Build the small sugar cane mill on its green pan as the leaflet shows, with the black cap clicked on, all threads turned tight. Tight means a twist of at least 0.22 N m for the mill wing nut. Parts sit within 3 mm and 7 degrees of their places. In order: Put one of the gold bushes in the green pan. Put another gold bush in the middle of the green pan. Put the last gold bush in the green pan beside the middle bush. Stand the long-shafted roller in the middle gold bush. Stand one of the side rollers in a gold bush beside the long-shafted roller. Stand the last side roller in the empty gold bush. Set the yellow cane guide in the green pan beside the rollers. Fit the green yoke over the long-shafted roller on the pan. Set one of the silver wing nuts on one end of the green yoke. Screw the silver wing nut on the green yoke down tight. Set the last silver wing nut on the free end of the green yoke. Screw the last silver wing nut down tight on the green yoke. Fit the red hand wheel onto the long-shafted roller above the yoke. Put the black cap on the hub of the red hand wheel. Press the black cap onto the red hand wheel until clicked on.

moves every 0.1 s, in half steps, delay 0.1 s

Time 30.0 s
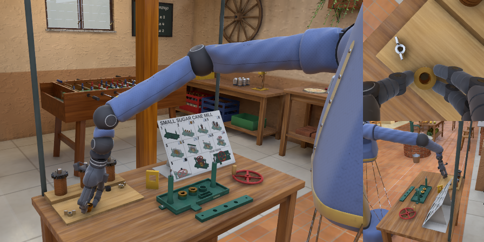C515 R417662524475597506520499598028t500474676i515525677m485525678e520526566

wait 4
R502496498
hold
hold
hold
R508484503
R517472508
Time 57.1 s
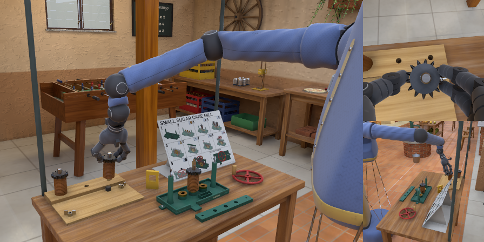C515 R437629563481586547593500537050t500463676i515534678m485539678e531506579

R609490483500554496500
R609490485500554496500
R608490489500554496500e453368438
R606486487500554498500e452358432
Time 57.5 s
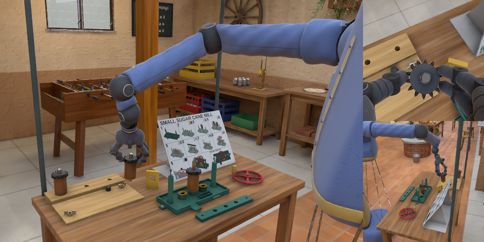C515 R457629561498587550600499506050t500464676i515534678m485539678e528497576

R616480488500558496500e475400457
R618478488500558496500e498442486
R610494487498554498500e506478501
R605502484498552498500e504478498
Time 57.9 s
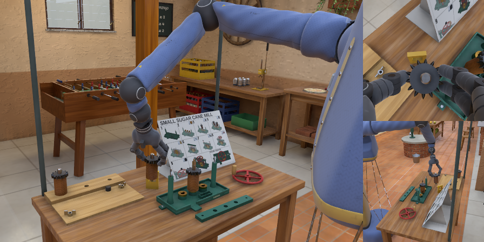C515 R482627558519587546593499464050t500464676i515534678m485538678e526480571

R599510480498550498500e507498507
R585516476500544498500e510516515
R569520476500536498500e512528520
R549518480498522498500
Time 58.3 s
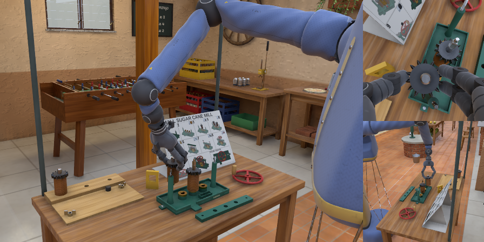C515 R499630554531587539579499439050t500464676i515534678m485538678e529481574

R530510483
R515502490500502498500
hold
hold
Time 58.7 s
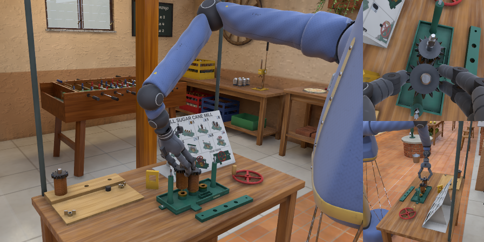C515 R504633552534586537575498434050t500464676i515534678m485539678e529483575

hold
R502496498498500500500
R504498500494500501500
R506500503492500503500
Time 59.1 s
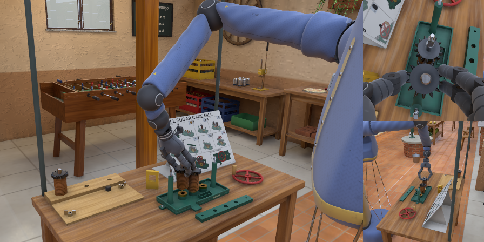C515 R504633552535587536575497434050t500464676i515534678m485539678e531483576

R505498505491500505500
R505498505491500505500
R506500503491500505500t500529490m500471491
R504502500494498503500
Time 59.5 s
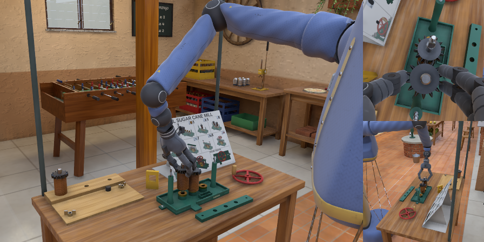C515 R505634553532590530575495434050t500464676i515534678m485538678e536483582

R504502500
R502504498
R500506496
R500506496
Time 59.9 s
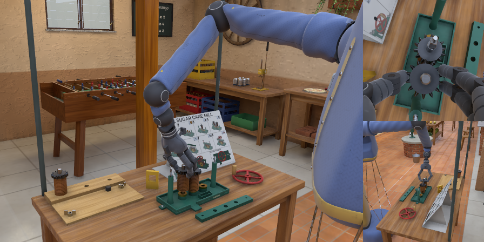C515 R506636554531591528576495435050t500464676i515534678m485538678e537485583

R500506496
R502504496
R502504498
R500504498
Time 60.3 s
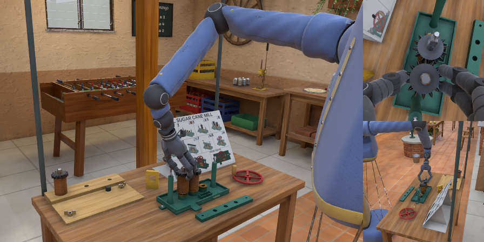C515 R506638554531591528576495435050t500464676i515534678m485538678e537486583

R500504498
R500502496
hold
R500496496
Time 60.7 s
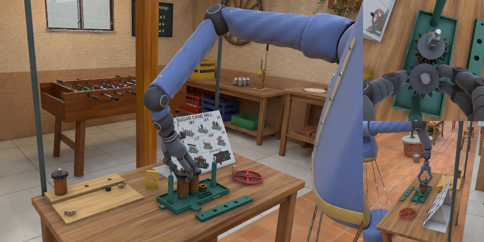C515 R506640554531591528576495435050t500464676i515534678m485538678e536487583

hold
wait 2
R502498498t500515497i500489498m500485497
Rt500499500i500499500m500499500
Rt500499500i500501500m500501500
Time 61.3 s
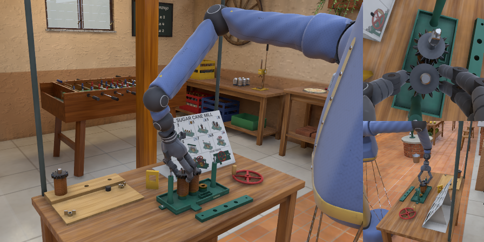C515 R506640554531591528576495435051t500463676i515534678m485539678e536487583

Rt500498500i500503500m500502500
R500500498t500497500i500504500m500503500
Rt500493500i500510500m500507500
Rt500492500i500511500m500507499
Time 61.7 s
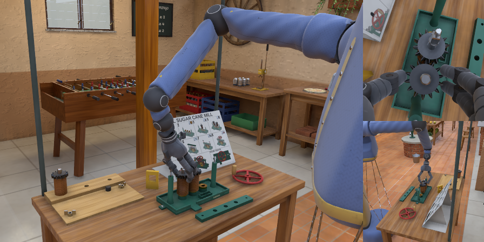C515 R506640554531591528576495435063t500457676i515541678m485545678e536488583

Rm500504500
Rt500497501i500503500m500500499
Rm500498500
Ri500499500
hold
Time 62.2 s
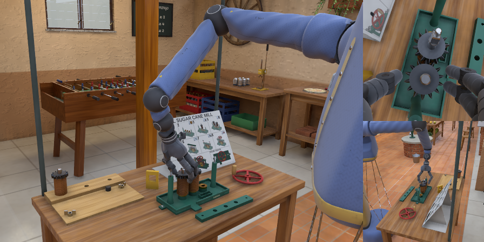C515 R506640554531591528576495435071t500452677i515546678m485545678e536488583

Ri500499500
hold
R500488496
R500472498
R484454500500498500500e502470496
R457444505500492500500e492462485
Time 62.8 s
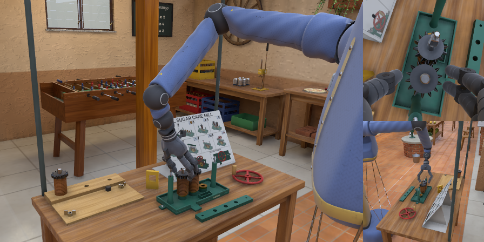C515 R505636554530591528576495435071t500452677i515546678m485545678e537484583

R431442508502482500500e476462469
R410446507502474498500e463468457
R399456506504470498500e454478448
R393466505504468500500e452484446
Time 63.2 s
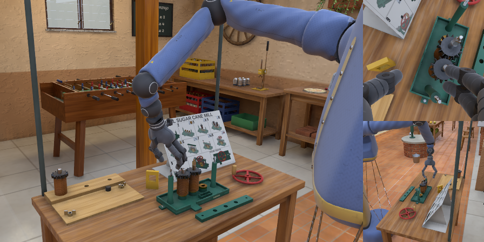C515 R487625556526590534586494449071t500452677i515546678m485545678e531476575

R393476503504468500500e450494444
R391480501504468500500e451496442
R392484497504468500500
R392488495504468502500
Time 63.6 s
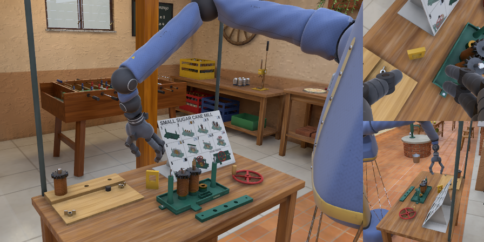C515 R464621557518590540595494469071t500452677i515546678m485545678e521474563

R390492493504468502500
R390496493504468502500
R390496493506468503500
R390498491505466505500e467536460
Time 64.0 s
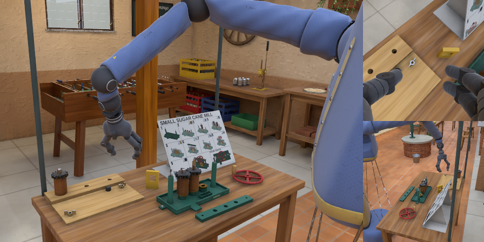C515 R440621557509589545599495491071t500452677i515546678m485545678e512477551

R391500489503466504500e468546464
R393504487503468504500e472554468
R391504485503468504500e475572477
R391508483503466504500e476580479
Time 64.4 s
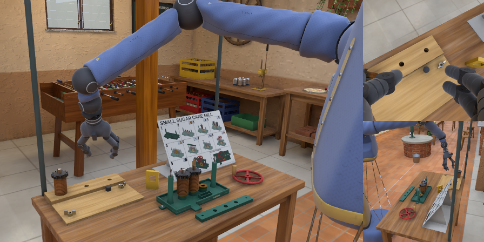C515 R416621555496588547599496514071t500452677i515546678m485545678e506486544

R393510485503466504500e477580475
R393512481503468504500e476578465
R400516480503470504500e477576459
R410520479503474504500e477576455
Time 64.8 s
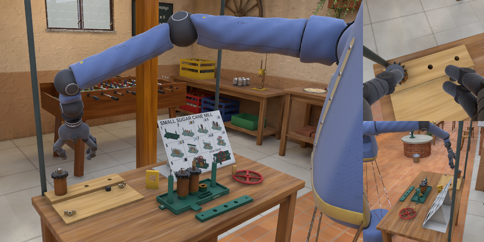C515 R393624551485587546593497536071t500452677i515546678m485545678e501501537

R429520486502480504500
R451518488e485552458
R473510493e490542469
Re494526481
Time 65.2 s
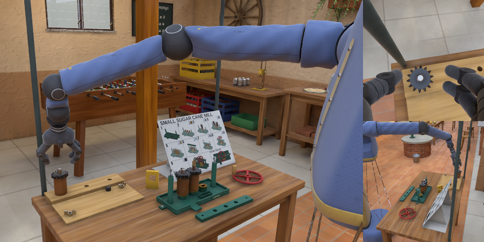C515 R382628549480587545590497544071t500452677i515546678m485545678e497510529

hold
hold
hold
R502514496
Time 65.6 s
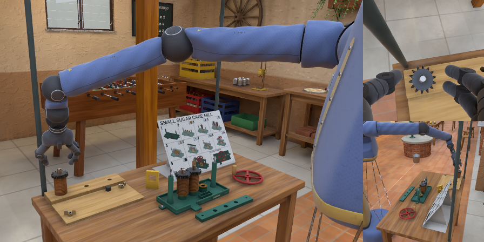C515 R381628550479587545590498544071t500452677i515546678m485545678e497510530

R502532498502498500500
R502552498
R500558498
R500552496500500502500e500560480
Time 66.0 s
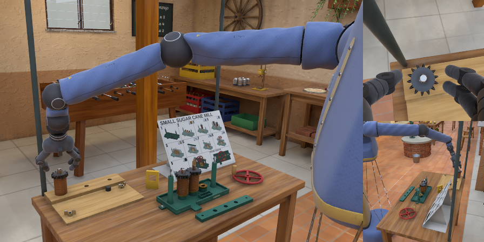C515 R381638550479587546589498545071t500452677i515546678m485545678e497517527

R504534497e501556490
R504516498
R504504498
hold
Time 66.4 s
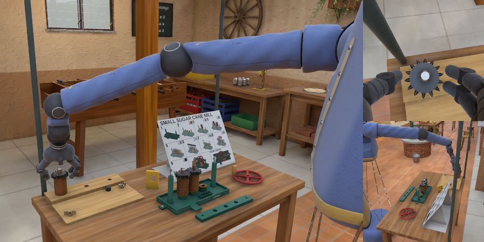C515 R381644550479587545589498545071t500452677i515546678m485545678e497523527

hold
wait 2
Rt500509500i500492500m500492500
Rt500512500i500488500m500488500
Rt500512500i500488500m500488500
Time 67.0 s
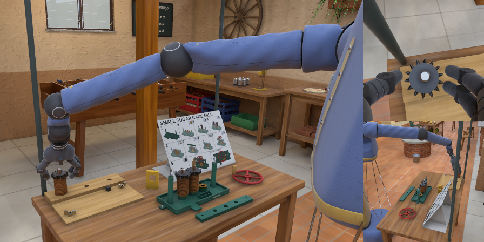C515 R381644550479586545589499545064t500456677i515543678m485542678e498523527

Ri500494500m500498500
Rt500512497i500493498m500492498
Rt500524492i500484495m500482495
Rt500533488i500476493m500474493
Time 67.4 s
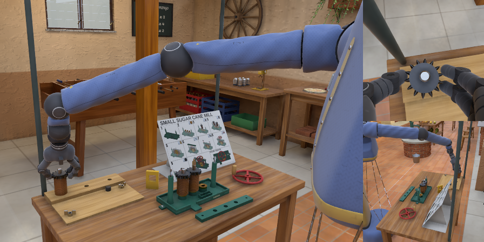C515 R381644550479586545589499545054t500462677i515538678m485539678e497523527

hold
Rt500532489i500474494m500472493
Ri500474493
hold
